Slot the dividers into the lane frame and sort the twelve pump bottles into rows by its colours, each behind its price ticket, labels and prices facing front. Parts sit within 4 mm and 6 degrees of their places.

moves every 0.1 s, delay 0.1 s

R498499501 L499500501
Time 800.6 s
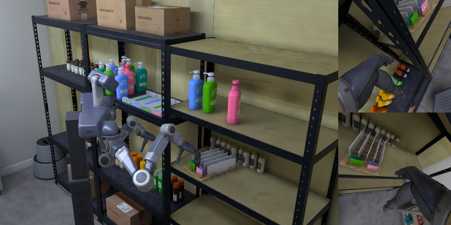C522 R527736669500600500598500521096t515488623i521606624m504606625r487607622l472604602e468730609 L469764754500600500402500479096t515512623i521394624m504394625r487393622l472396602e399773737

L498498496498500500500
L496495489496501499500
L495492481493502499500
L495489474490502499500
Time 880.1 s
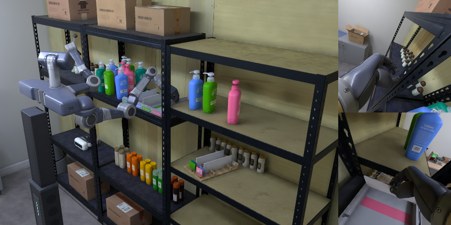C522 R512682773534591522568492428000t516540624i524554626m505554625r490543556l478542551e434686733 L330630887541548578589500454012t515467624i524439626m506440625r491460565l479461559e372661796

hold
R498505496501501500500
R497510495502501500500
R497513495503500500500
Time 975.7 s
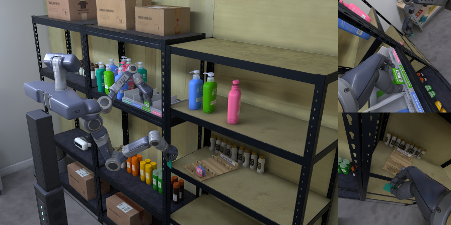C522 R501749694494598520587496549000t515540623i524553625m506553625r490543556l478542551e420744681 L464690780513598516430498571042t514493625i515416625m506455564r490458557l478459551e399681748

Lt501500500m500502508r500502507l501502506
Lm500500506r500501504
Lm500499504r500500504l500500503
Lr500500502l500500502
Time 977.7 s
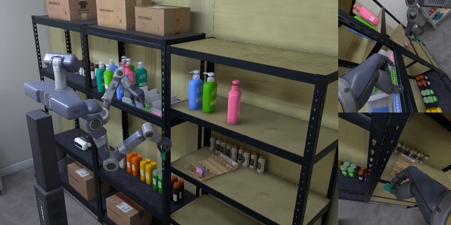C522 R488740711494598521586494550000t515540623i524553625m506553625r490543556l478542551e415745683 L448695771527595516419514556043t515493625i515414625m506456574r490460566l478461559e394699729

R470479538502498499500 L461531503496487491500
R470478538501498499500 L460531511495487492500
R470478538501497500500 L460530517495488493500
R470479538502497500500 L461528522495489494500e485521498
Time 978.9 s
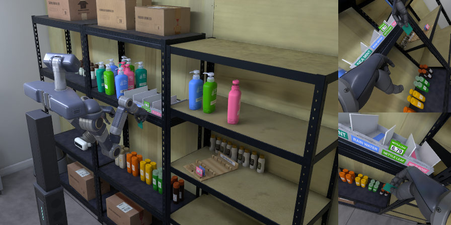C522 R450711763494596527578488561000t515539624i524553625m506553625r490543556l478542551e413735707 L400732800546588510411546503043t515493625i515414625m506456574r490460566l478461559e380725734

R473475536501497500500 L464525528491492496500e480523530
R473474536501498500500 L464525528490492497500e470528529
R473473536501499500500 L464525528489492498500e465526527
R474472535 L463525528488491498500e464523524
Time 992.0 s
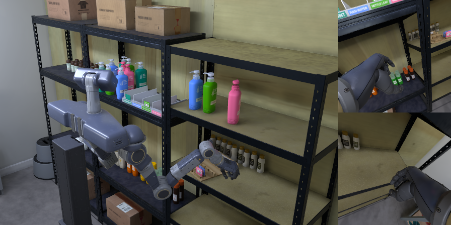C522 R581734620507597522600492502012t515533624i524560625m506560625r490540566l479539560e493738602 L419763749555583494432541439043t515493625i515414625m506456574r490460566l478461559e414741678

B496466500
B497472500
B498480500
B499487500
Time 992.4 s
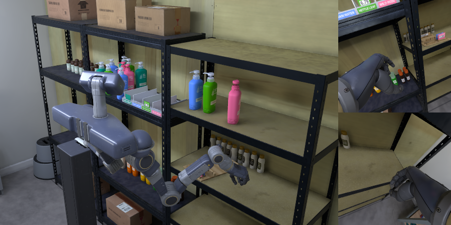C522 R588734610507597522600492502012t515533624i524560625m506560625r490540566l479539560e501738592 L427763738555583494432541439043t515493625i515414625m506456574r490460566l478461559e422741668

hold
hold
hold
hold
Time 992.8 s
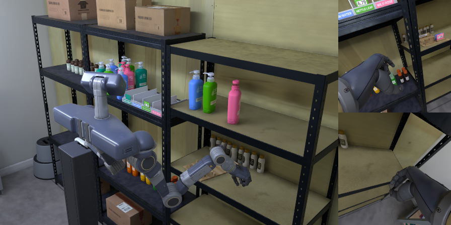C522 R589734610508597522600492502012t515533624i524560625m506560625r490540566l479539560e502738591 L427764738555583494432541439043t515493625i515414625m506456574r490460566l478461559e423741667

hold
hold
hold
hold
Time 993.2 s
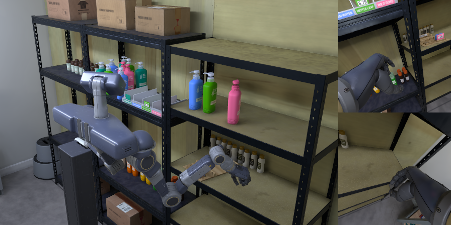C522 R589734609508597522600492502012t515533624i524560625m506560625r490540566l479539560e501738591 L428763738555583494432541439043t515493625i515414625m506456574r490460566l478461559e423741667

hold
hold
hold
Lt500504501i502495501m499500510
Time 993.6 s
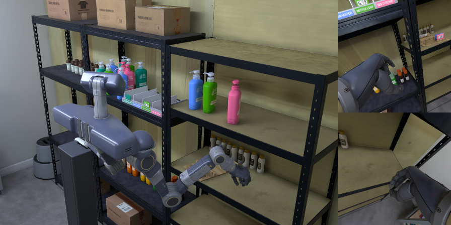C522 R589734609508597522600492502012t515533624i524560625m506560625r490540566l479539560e502738591 L427764738555583494432541439043t515493625i515414625m506456574r490460566l478461559e423741667

Lt500511500i505490501m499489532
Lt500516499i506483499m499460547
Lt500515498i506489499m501446540
Lt500510498i505491498m501450520
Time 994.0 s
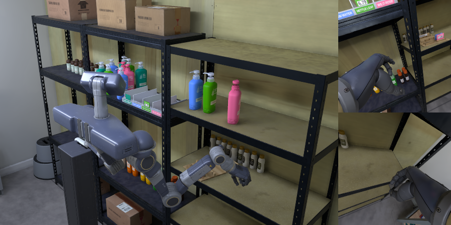C522 R589734609508597522600492502012t515533624i524560625m506560625r490540566l479539560e502738591 L427763738555583494432541439082t515508624i521398625m505424622r490460566l478461559e423741667

Lm501470504
Lm500486499
hold
hold
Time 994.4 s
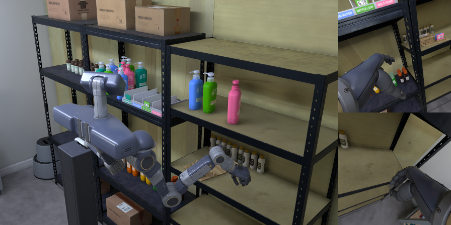C522 R589734609508597522600492502012t515533624i524560625m506560625r490540566l479539560e502738591 L427764738555583494432541439096t515512623i524394624m506394625r490460566l478461559e423741667

hold
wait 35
R500500498 L508499496t500492501i500506501m500504500
R500500497 L519498493501500501500t500483501i500516501m500513500
L528497490501500502500t500484501i500515501m500513500
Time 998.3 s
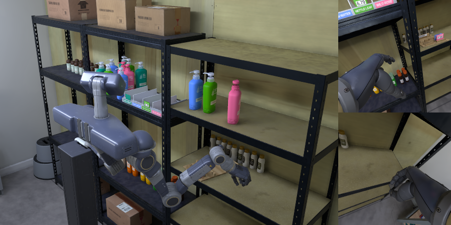C522 R589734609508597522600492502012t515533624i524560625m506560625r490540566l479539560e502738590 L432763737555584494431541440090t515505624i524401625m506398625r490460566l478461559e424742663

L535496488501500503500t500486500i500512500m500513500
L542496485502500507500t500486500i500512500m500513500e504505465
L548496484502500510500t500486500i500512500m500512500e502504463
L550496483502499510500t500486500i500512500m500512500e499503467
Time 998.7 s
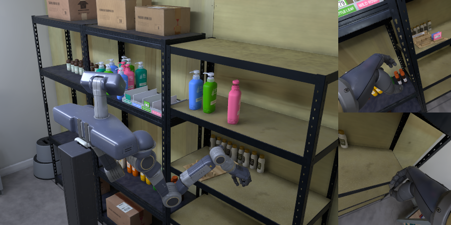C522 R589734609508597522600492502012t515533624i524560625m506560625r490540566l479539560e502738590 L450762731546589496428535440055t515486624i524418625m506415625r490460566l478461559e425745649

L551495483502500510500t500489500i500512500m500512500
L551495483502500508500t500491500i500512500m501512500
L551496484502500507500t500492500i500512500m501512500
L550496484501500506500t500491500m500512500e516492487
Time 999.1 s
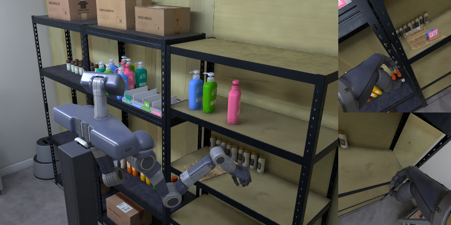C522 R589734609508597522600492502012t515533624i524560625m506560625r490540566l479539560e502738590 L472761724533594499424526441028t515474624i524433626m507430625r490460566l478461559e426744639

L550496483501500506500t500495500i500506500m500507500e522489488
L551496483501500506500t500497500i500504500m500505500
L550496483501499505500t500501500i500501500m500501500
L549495484501499505500t500496499i499503499m500503499r500500499
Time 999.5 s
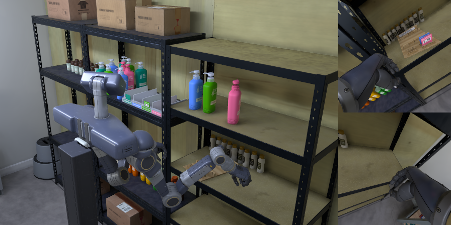C522 R589734609508597522600492502012t515533624i524560625m506560625r490540566l479539560e502738590 L495759716525597500422520441016t515469624i524439626m507437625r490460566l478461559e435739634

L549496484501500506500t500498500i500501500m500502500r500499500
L549496484501500506500t500497499i500502499e529479495
L549496484501500505500t500494498i500503499m500502499r500500498l501500498e528477495
L549496484501500505500t500500501i500499500m500500501r500500501l501500501
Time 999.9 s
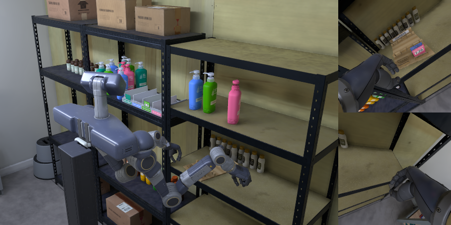C522 R589734609508597522600492502012t515533624i524560625m506560625r490540566l479539560e502738590 L517758709516599501421513441010t515466623i524441625m506440625r490459565l479461559e447731631

L548496485501500505500
L545497486501500505500t500503501m500499501r500500501
L540497487501499504500t500501500
L533498489501499503500
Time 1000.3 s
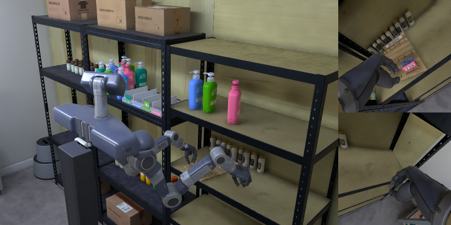C522 R589734608508597522600492502012t515533624i524560625m506560625r490540566l479539560e501738590 L538757702508600502420508441013t515467624i524439625m506439626r490460566l479461560e457721633

R498499500 L526500491501500503500
L516504494
L506508497500500500500
L501507499
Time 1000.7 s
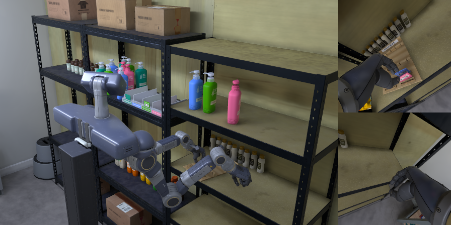C522 R589734608508597522600492502012t515533624i524560625m506560625r490540566l479539560e501738590 L547759699504600503420505441013t515467624i524439625m506439625r490460566l479461560e460717636

hold
hold
hold
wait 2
L497499501
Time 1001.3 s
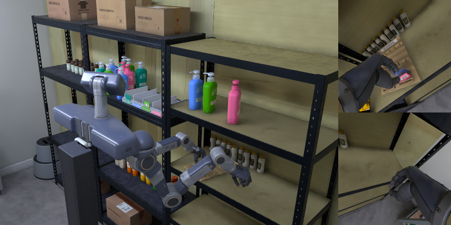C522 R589734608508597522600492502012t515533624i524560625m506560625r490540566l479539560e501738590 L547759699505600503420506441013t515467624i524439625m506439625r490460566l479461560e460717636

L496499501
hold
hold
R498498500 L498499500
hold
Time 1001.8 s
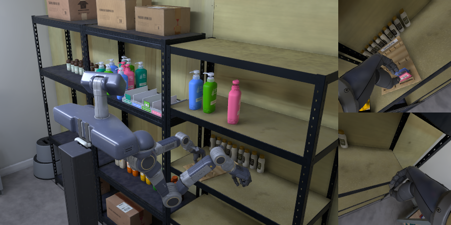C522 R589734608508597522600492502012t515533624i524560625m506560625r490540566l479539560e502738590 L546759699505600503420506441013t515467624i524439625m506439625r490460566l479461560e460717636

R498499500 L499502500
L500508501499500501500
L499513501
L499513501e502499504
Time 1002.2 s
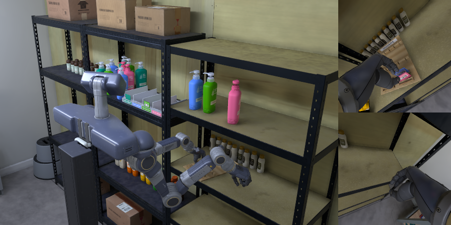C522 R589734608508597522600492502012t515533624i524560625m506560625r490540566l479539560e501738590 L547762700504600502420504440013t515467624i524439625m506439625r490460566l479461560e460717638

L499512500499500500500
L499509499
L497508499
L497507499500500501500m500497501
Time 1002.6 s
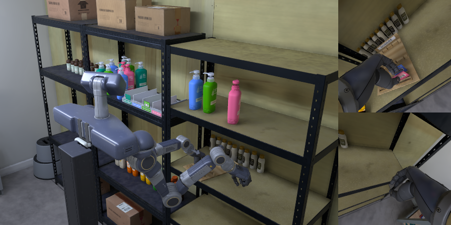C522 R589734608508597522600492502012t515533624i524560625m506560625r490540566l479539560e501738590 L547766700504600502420505440012t515467624i524439625m506442624r490460566l479461560e460717638

hold
Lm500497501
Lm500497502
Lt500495500i500504500m500502501
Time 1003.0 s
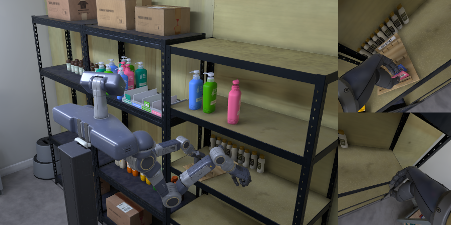C522 R589734608508597522600492502012t515533624i524560625m506560625r490540566l479539560e502738590 L547766700504600503420505440012t515467624i524439625m506441624r490460566l479461560e460717638

hold
Li500504500m500503501
Lt500496500i500505500m500503501
Lt500496500m500503501
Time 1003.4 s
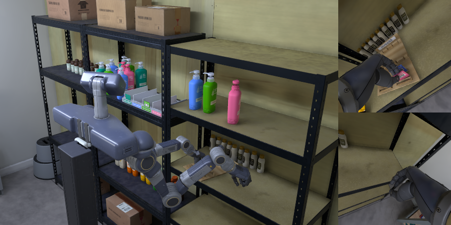C522 R589734608508597522600492502012t515533624i524560625m506560625r490540566l479539560e502738590 L547766700504600503420505440004t515462624i524443625m506444625r490460566l479461560e460717638

Lt500496500i500505500m500504501
Lt500499499i500501499m500499500
Lt500492497i499503498m500501499r500500499l500500499
Lt501486495i498505498m500503498r500500497l500500497
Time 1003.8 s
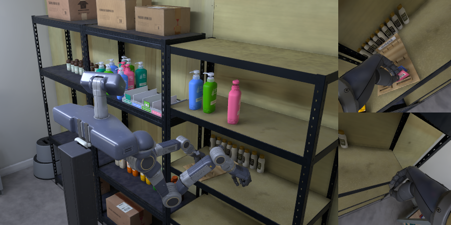C522 R589734608508597522600492502012t515533624i524560625m506560625r490540566l479539560e502738590 L547766700504600503420505440001t515462625i524446625m506447625r490460566l479461560e460717638

Lt502483494i498507498m500505498
L497507499r500500497
Li498508497r500500497l501500498
Ll501499498
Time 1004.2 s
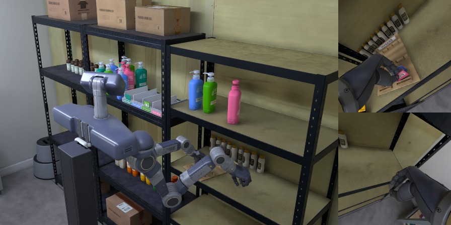C522 R589734608508597522600492502012t515533624i524560625m506560625r490540566l479539560e502738590 L547766700504600503420505440000t515460624i523446626m506447624r490460563l479461557e460717638

Lr500500497l501499498
Lr500500497l500500498
R498500504 L497505498
R494502512499498499500 L497500498i499507497r500499497l500500498
R490504521498496499500 L496494499
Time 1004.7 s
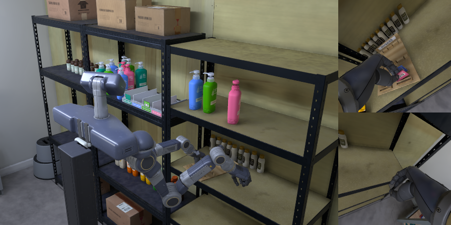C522 R588734610508597522600492502012t515533624i524560625m506560625r490540566l479539560e501739591 L547766700504600503420505440000t515460624i523446625m507447624r491460559l479460554e460717638

R486506530497495499500 L492488501
R483507536496493499500 L486484503500499500500m499507496r499499499l500499498
R479508543496492499500 L477486504500498500500
R478509546496491499500 L469487507500498500500
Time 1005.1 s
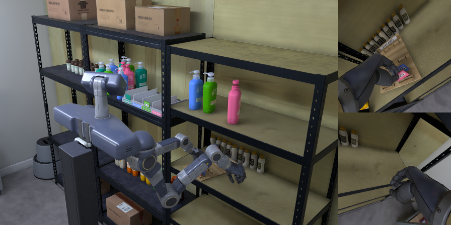C522 R583738624507598517599491512012t515533624i524560625m506560625r490540566l479539560e496740592 L543761701503600502420504440000t515460624i523446625m506446624r490459557l479459552e459719635

R478510548497490499500 L463487509500498500500m499506497r500499499l500499499
R479511548497490500500 L460487511500497500500e491509491
R479511549497490500500 L456487512500497500500e491509492
R479510548496490500500 L454486512500497500500e490510495
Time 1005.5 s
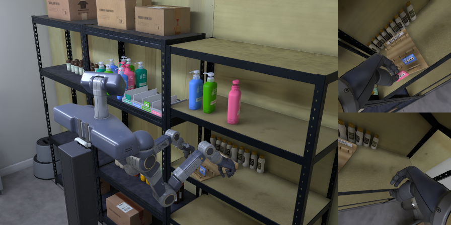C522 R574743645505599513596491527012t515533624i524560625m506560625r490540566l479539560e494740596 L527755705504600503423505436000t515460624i523446625m506447624r490458556l478458551e454724631

R479510548496491500500 L453485512500497500500e491509499
R478510548497492500500 L453485513500497500500e493507501
R478510548498494499500 L453486515e495506505
R479510548498495499500 L453487516500498501500e498504508
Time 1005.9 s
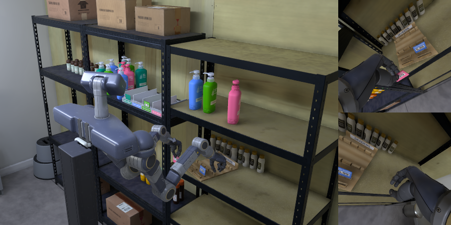C522 R565748667504600507591493540012t515533624i524560625m506560625r490540566l479539560e493736603 L507749711504600504426506433000t515460624i523446625m506447624r490458556l478458551e450728631

R479510548498495499500 L454487518
R479510546498496500500 L455488520499498500500
R480510543499496500500 L456489522499497500500
R482509539499496499500 L456490522500496500500
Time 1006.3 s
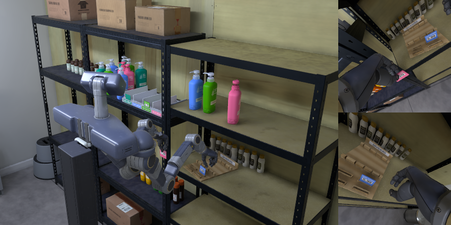C522 R557753689504600504588495547012t515533624i524560625m506560625r490540566l479539560e493730612 L486743720504600503428505431000t515460624i523446625m506447624r490458556l478458551e450729637

R486508532499497499500 L456490522500494500500e506495521
R489508523 L457490521499492501500e508493521
R493510513500499500500 L461490519499491501500e507493521
R497510504 L466491516500491501500
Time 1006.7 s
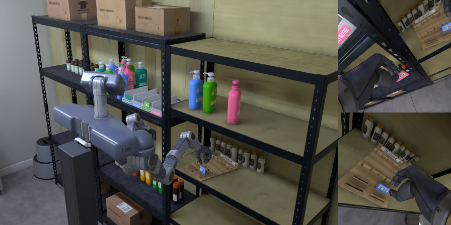C522 R551757702505600502586495550012t515533624i524560625m506560625r490540566l479539560e493725617 L467739731503600503435504424000t515460624i523446625m506447624r490458556l478458551e452727646

R499505500 L471492514500492500500
L476493511500493500500
L481495509500494501500
L487497506500495501500
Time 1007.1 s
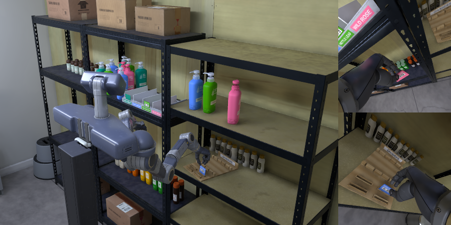C522 R551759703505600502586495550012t515533624i524560625m506560625r490540566l479539560e493725617 L455736737503600503445504417000t515460624i523446625m506447624r490458556l478458551e453725653

L494498502
Lt501486494r500499500
hold
hold
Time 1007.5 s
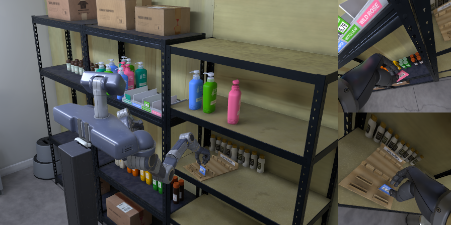C522 R551759703505600502586495550012t515533624i524560625m506560625r490540566l479539560e493725617 L453736739502600503448503415000t515460624i523446625m506447624r490457556l478458551e453725654

hold
hold
R500499498 L500500497
L501500497
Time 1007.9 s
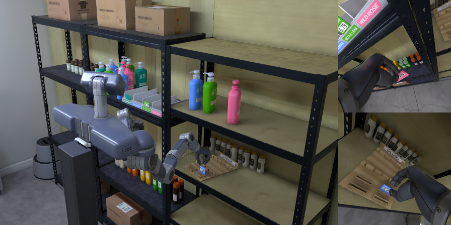C522 R551759703505600502586495550012t515533624i524560625m506560625r490540566l479539560e493725617 L453736738502600503447503415000t515460624i523446625m506447624r490457556l478458551e453725654

hold
R500500498
hold
hold
